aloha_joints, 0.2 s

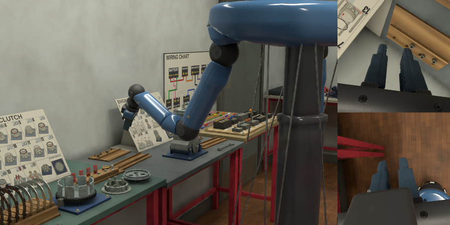R joints 32 -14 143 1 -98 20, 365 -390 924, 44 -26 -86, -74 -65 -18, 17. L joints 27 22 99 15 -88 28, 622 430 938, 59 1 -80, -63 63 -46, 22. Torso joints 642. Base. Camera -1344 1064 1349, 90 -39 -17, -40 -92 0
[0.477, 0.385, 1.734, 0.265, -1.533, 0.491, 0.24, 0.556, -0.247, 2.491, 0.010, -1.703, 0.347, 0.19, 0.642, 0.000, 0.000, 0.000]

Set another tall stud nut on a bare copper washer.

[0.533, 0.404, 1.639, 0.320, -1.467, 0.728, 0.24, 0.556, -0.247, 2.492, 0.009, -1.703, 0.347, 0.19, 0.642, 0.000, 0.000, 0.000]
